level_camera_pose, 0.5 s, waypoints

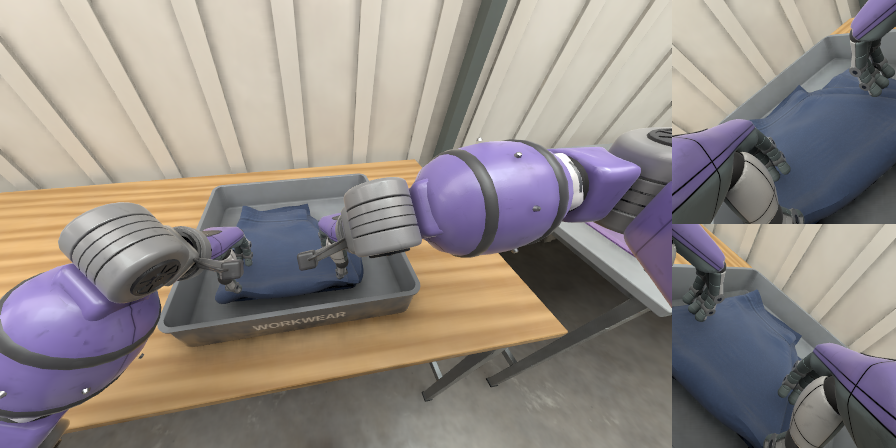R -3 347 268, 0 100 1, -34 -1 94, 43, tips 15 18 124, 21 76 125, 4 76 125, -12 76 122. L -177 352 242, 0 100 2, 4 2 -100, 41, tips 15 -19 124, 21 -75 126, 4 -75 126, -13 -75 122. Base. Head -9 43. Camera 1247, 0 68 73, 100 0 0
R499587317500600501466499594043t500500500i500500500m500500500r500500500 L456588311500600502504502400041t500500500i500500500m500500500r500500500 B500500500 E500500

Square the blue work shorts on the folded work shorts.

R503575319500600500466500594059t500490500i500509500m500509500r500509500 L453578311500600500504500400055t501508500i500492500m500492500r500491500 E499500
